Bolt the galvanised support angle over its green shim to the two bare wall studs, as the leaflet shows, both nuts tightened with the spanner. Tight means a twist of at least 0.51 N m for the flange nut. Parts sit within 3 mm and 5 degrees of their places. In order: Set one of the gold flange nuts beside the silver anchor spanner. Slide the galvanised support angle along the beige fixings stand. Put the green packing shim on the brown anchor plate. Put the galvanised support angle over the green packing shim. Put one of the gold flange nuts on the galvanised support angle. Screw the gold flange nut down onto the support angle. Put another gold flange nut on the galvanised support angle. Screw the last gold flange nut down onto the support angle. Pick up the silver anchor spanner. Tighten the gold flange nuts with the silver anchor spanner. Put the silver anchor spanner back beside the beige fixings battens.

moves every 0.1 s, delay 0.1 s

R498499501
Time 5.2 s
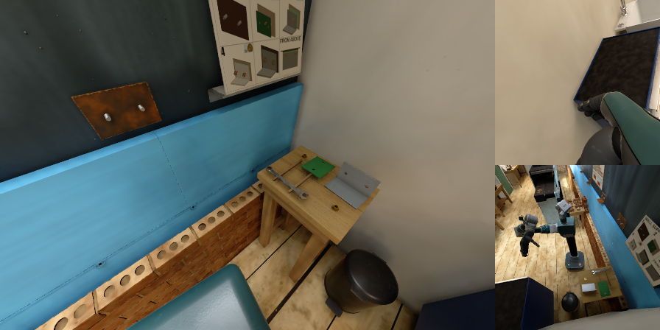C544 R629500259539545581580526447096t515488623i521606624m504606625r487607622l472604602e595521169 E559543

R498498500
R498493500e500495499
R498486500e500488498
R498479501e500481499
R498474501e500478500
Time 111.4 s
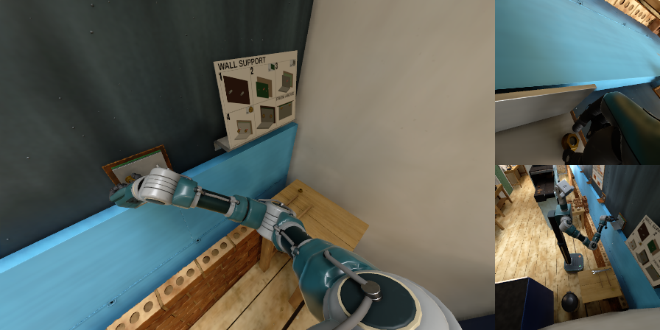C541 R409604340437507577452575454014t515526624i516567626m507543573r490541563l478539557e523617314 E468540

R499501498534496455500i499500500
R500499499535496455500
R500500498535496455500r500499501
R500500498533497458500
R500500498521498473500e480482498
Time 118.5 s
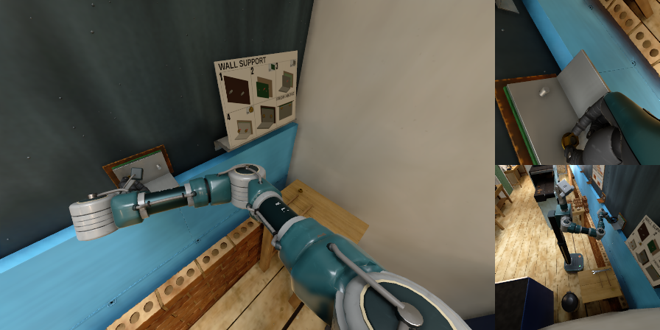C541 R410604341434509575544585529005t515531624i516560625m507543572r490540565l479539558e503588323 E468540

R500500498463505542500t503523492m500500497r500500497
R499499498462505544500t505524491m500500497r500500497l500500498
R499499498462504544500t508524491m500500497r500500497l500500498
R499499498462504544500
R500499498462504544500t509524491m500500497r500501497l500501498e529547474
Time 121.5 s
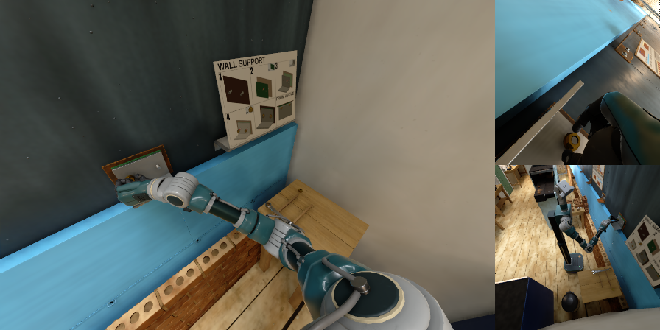C541 R409604340434507575434542437016t515525624i516567625m507544570r490541562l478540555e526620311 E468540

R500500499537496456500m500499503r500500502l501499504e474454530
R500500499536496457500m499500502r500500502
R500500498536496457500r500500502
R500500498537496457500r500500502
R500500498537496456500
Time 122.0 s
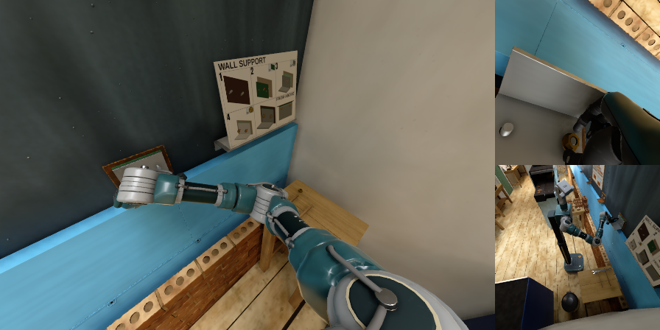C541 R409604341434508575488597480015t515526624i515567625m506544574r490540565l479539559e515602321 E468540

R500500499535497459500
R500499499522498474500
R500500498508499490500
R500500498501500498500
hold
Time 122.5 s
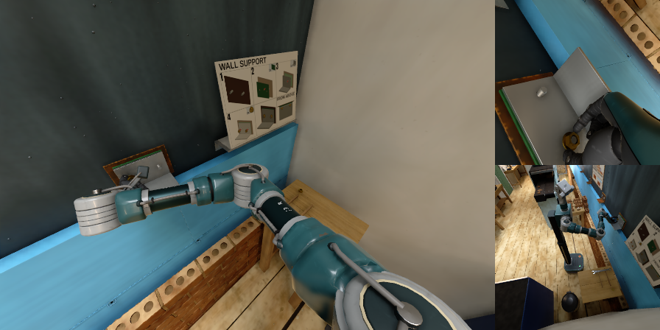C541 R410604341434508575540588526015t515526624i515568625m506544574r490540566l479539559e504588323 E468540

R499500498t500502500i500498500
R499500498498500502500t500505500i500496500
R500500498497500503500
Rt500504500i500496500
Rt500504500i500496500
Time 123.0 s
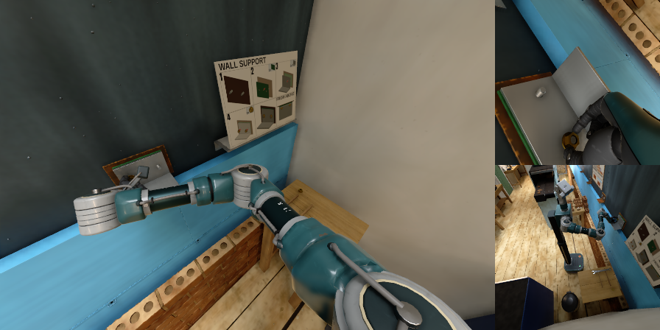C541 R410604341434508574539589525010t515529624i516565625m506544574r490540566l479539559e504589323 E468540

Rt500499500i500496500
R500500498499500500500i500496500
Rt500505499i500496499
R499500498497501503500t502517496i502488496m500500498r500500498l500500498
R499500498486502517500t503525492i504479491m500500497r500500497
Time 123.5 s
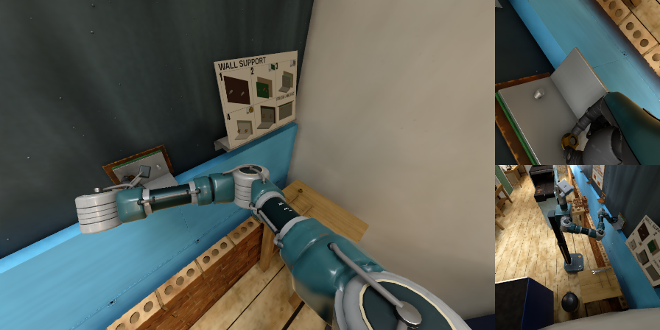C541 R410604341434509574538590523008t515530624i516560625m506544574r490540566l479539559e504589323 E468540

R499500498472503532500t503526490i504477489l501500497e524530498
R500500498464504541500t503526490i504476489m500500497r500500497
R500500499463505543500m501500497r500500497l501501497
R500500498463505543500t508526490m501500497
R499499497463504543500i504478491m500500497r500500497l500500498
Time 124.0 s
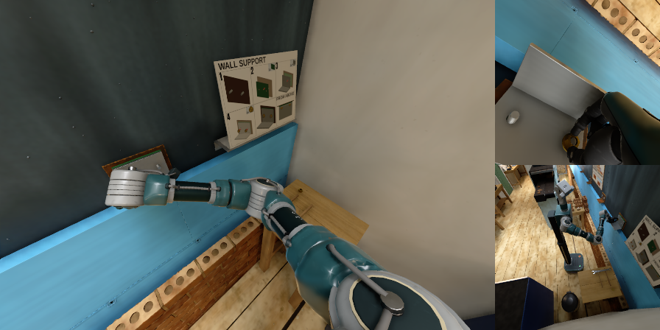C541 R409604341434509575488597478005t511531624i516559625m506544570r490540562l479539556e515602321 E468540

R499499498463504543500m500500497l500500498e528546473
R499499498463504543500m500500497r500501497l500500498
R500501498463504543500t509525490i499477489m500500497l500501498
R500501498463504543500e511543456
R500500498463505543500t514525490m500501498r499501499l500501499
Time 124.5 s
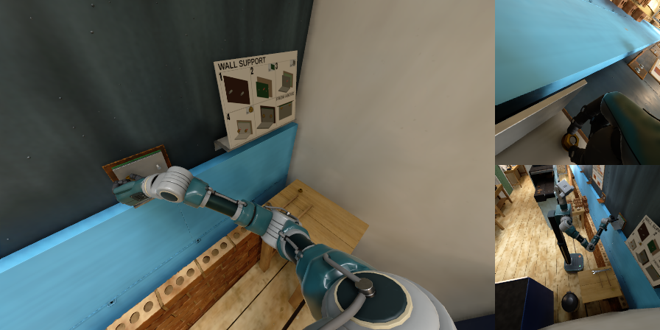C541 R409604341434509574431532435003t509533623i521558625m507544565r490541558l479540552e528624308 E468540

R499499498463505543500i504478491m500501498r499501499l500501499
R500500498463505543500t507527490
R500501498463505543500
R499503498463505543500i497476488r500501499
R498503497465505540500t509525490i495475488
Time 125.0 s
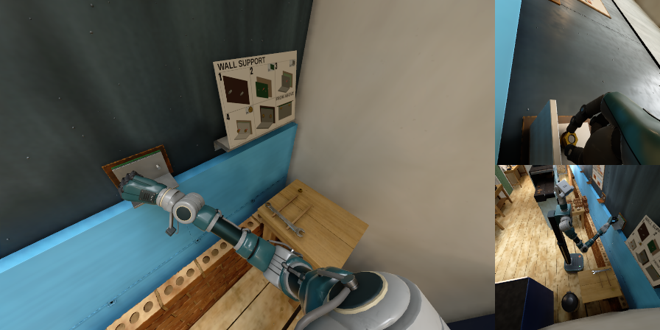C541 R409603341434509574438438452004t514533624i526558625m507545562r490542557l478541551e528639289 E468540

R499501497477504526500
Rt511526489i501477489
R499501498t508527489i503478490
R499501498500500500500
Rt501525490i503478491
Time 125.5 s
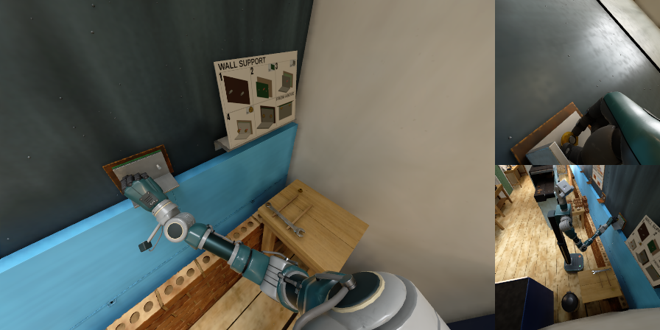C541 R409603341434508575467407481005t522532624i519560625m507545562r490543556l478541551e525641284 E468540

Rt500525490i500476489
Rt500519493i499480491
Rt501506498i504493498
R498501497503499496500t501499500i505500500e503497506
R498501497516498482500t501498500i505501500
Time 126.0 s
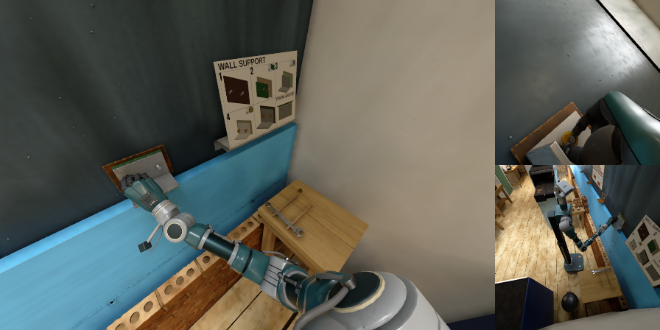C541 R409603341434508575467407481006t521532624i516560625m507545562r490543556l478541551e525640284 E468540

R497501497529496467500t501498500i503501500
R499499498536496459500t500497500i501501500
R500498498538495456500t499495500i500505500m500499502r500499501l500499501
R500499497538495456500t496496500i497505500m500499506r500497503l501498503e499485527
R500500499538496456500t495498500i496504500m500499508r500498506l500498505
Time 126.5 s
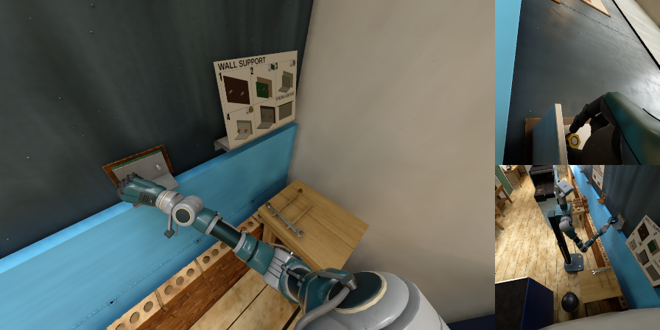C541 R409604341434508575428463441013t521527624i521565625m507544563r490542557l478541551e528636293 E468540

R500500499538496457500i496501500m500499507
R500499499537495457500t497500500i497500500m500500506r500500503l500500502e494460546
R500500498537495456500i498500500r500500502l501500502
R499500498537496456500r500500502
R500500499537496457500r500500502
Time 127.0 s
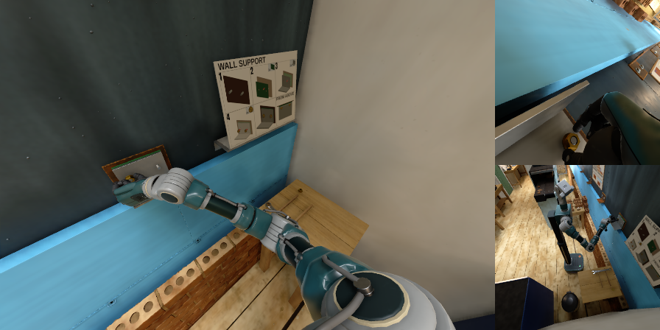C541 R409604340434507575438551440015t516526624i516567625m507543573r490540562l478539556e525622310 E468540

R500501499536496457500r500500502l500500502e471456524
R500500498536496456500r500500502
R500500498537496456500r500500502l500500502
R500499498537496457500
R500500498534496460500
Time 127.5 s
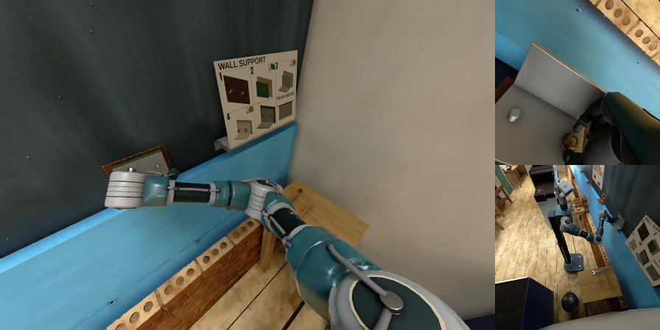C541 R409604341434508574511599500015t515526624i515568625m507544574r490540566l478539559e509595323 E468540

R499500498522498474500
R499500498509500489500
R500500498
hold
hold
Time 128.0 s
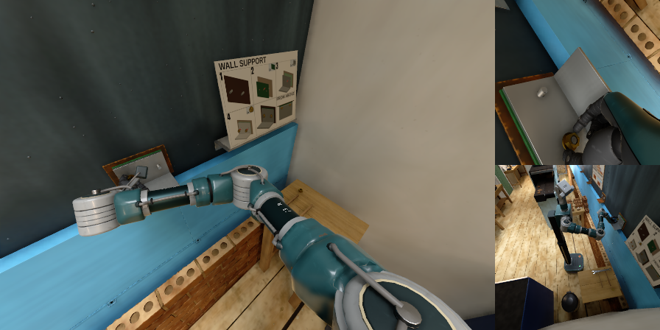C541 R410604341434508575541587526015t515526624i515568625m507544574r490540566l479539560e503589323 E468540

hold
R499500498490501512500t500505500i500495500
R499500498481502521500e516520499
R501500499484502517500t500505500i500495500
R500500498493500507500t500499500i501494500
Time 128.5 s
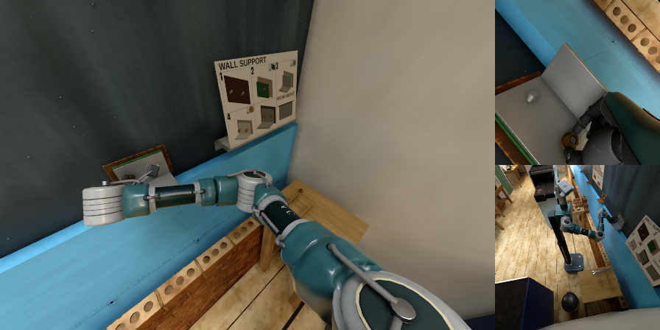C541 R409604341434509575523597508009t515529625i515563626m507544574r490540566l479539560e507594322 E468540

hold
R499500498498500503500i501494500
R499500498487502516500t501510498i501491497r500500499l500500499
R500499498474503530500t502520494i503483493m500500497r500500497l501500497
R500498499467504538500t502528490i504476488
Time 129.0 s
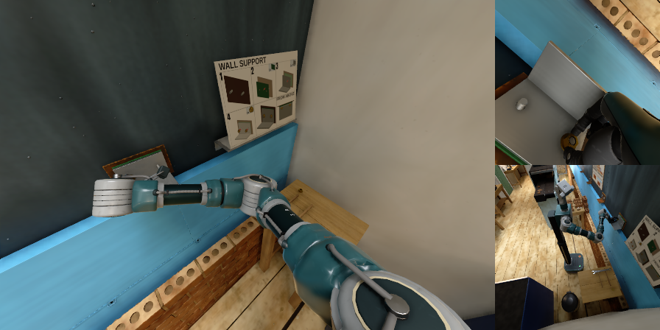C541 R409604341434509575501599489007t515530624i516559626m507544573r490540565l479539559e512600322 E468540

R500499499466504539500t503526490m500500497r500500497l501501497
R500499498466504539500t505526491i503476489m500500497r500500497l501500497e527542480
R500499498466504539500t508525491m500500497l500500498
R500499498466504540500m500500497r500500497l500500498
R500499498466504540500
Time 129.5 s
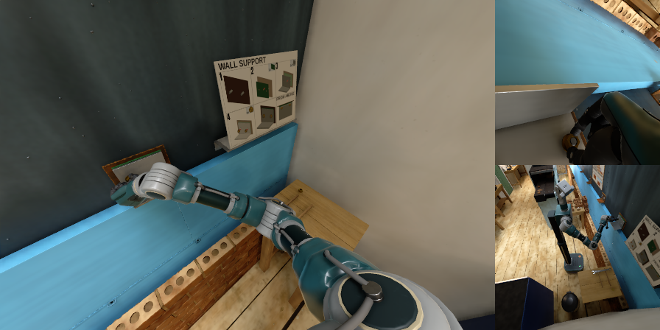C541 R409604341434509575441555441005t512531624i517558625m507544568r490540561l479539555e525620312 E468540

R500500498466504540500t508526491m500500497r500501497l500501498e512540460
R500500498466504540500
R500500498466505540500
R500501498466505539500m500501497r500501498l500501498
R500501498466505539500
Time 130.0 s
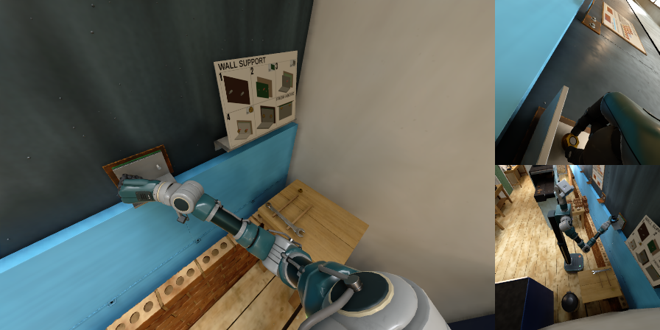C541 R409603341434509574428466440006t514531624i517558625m507544565r490541558l478541552e528637292 E468540

R500501499466505540500
R500502499466505540500t507527490i504477490r499502499
R500502499468504537500e495501497
R500502498479503524500
hold
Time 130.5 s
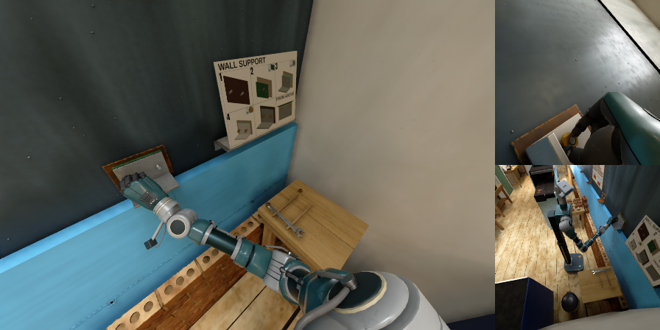C541 R409603342434508574464409478006t517531625i516559625m507545563r490543556l478541551e527639288 E468540

R498502497
Rt502526490
Rt501520493i503482493
Rt500507498i501494498
R498502497502499496500t500499500i500501500
R498502497515498482500i500501500
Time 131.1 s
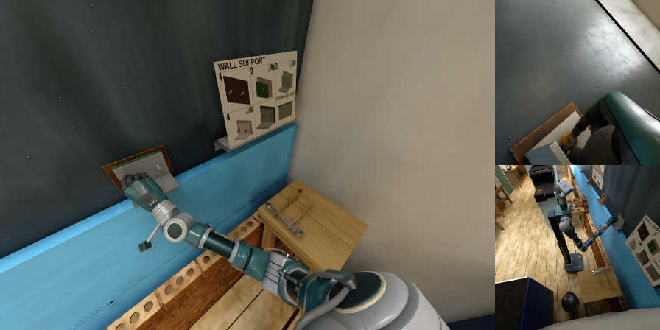C541 R409603341434508575467408481007t517531625i516560625m507545563r490543556l478541551e526640286 E468540

R497501497529497467500t501498500i500501500
R498499498537496459500t501497500i500500499
R498500497538495456500t500494500i500504499m500500502r500499501l500499501
R499500498537495456500t498495499i500505499r500499502l501498503
R500499499537496456500t498498500m500499507r500498506l501498505
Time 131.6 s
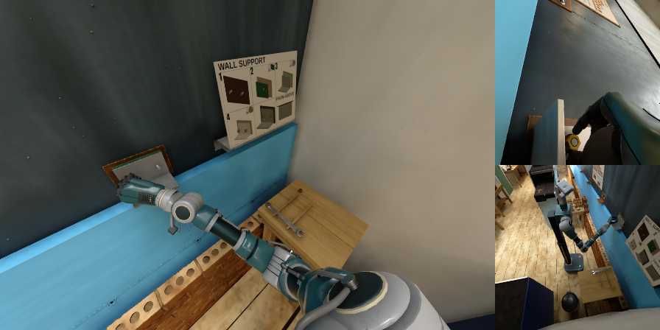C541 R408604341434508575428463441014t518526625i515564625m507545564r490542556l478541551e527638289 E468540

R501500499537496457500t498501500m500499504r500499504
R500500498537495457500m499499508
R500500498537495456500r500498503l500500502
R500500498537496456500i500499501r500498503
R500500499537496457500r500499503l500500502e475455530
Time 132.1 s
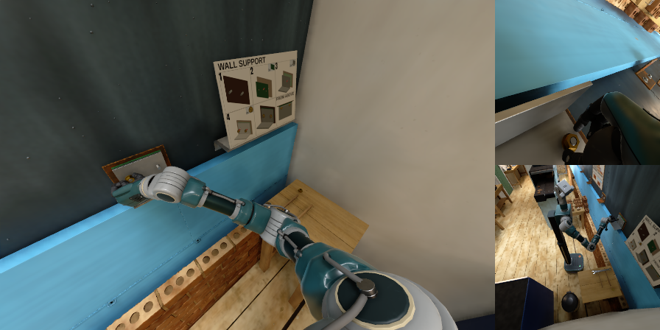C541 R409604340434507575448567447015t516526625i515569625m506543573r490539563l478539557e524616315 E468540

R500500499537496457500m500500501r500500502
R500500498536496456500l501500502
R500500498536496456500r500501501
R500500498537496457500r500501501
R500500498535496460500
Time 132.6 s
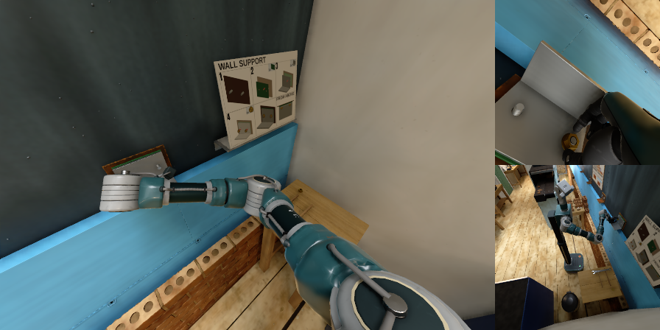C541 R409604341434508574511599500015t516526625i515568626m506543574r490540565l479539559e512598322 E468540

R500500498522498474500
R499499498508500489500
R500500499
hold
hold
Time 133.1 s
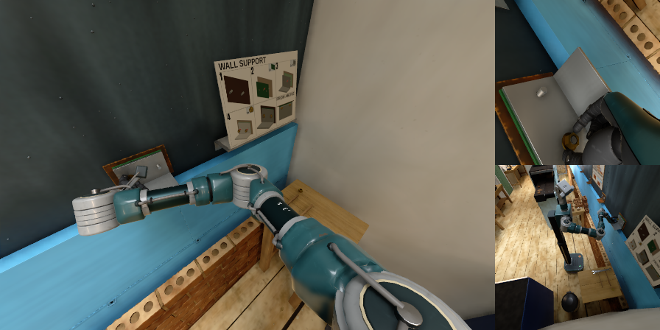C541 R409604341434508575541588526015t516526625i515568626m506543574r490540566l479539559e503588323 E468540

hold
R499500498496500505500t499506500i500493500
R499500498492501509500
R500499498493501507500i500493500
R500499498497500503500t500500499i500493500
